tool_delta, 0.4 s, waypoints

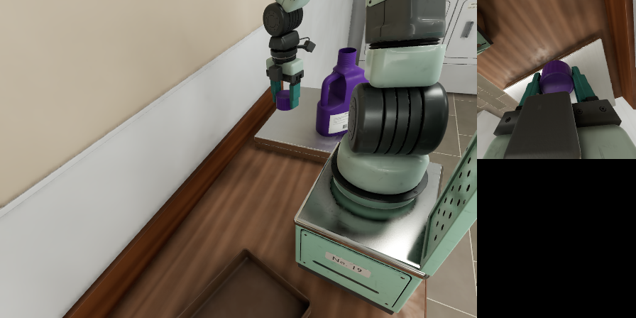R 87 371 684, 0 100 0, -65 0 76, 57. Camera 629, -10 64 76, 99 15 0

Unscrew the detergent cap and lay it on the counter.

R569516626500500500490
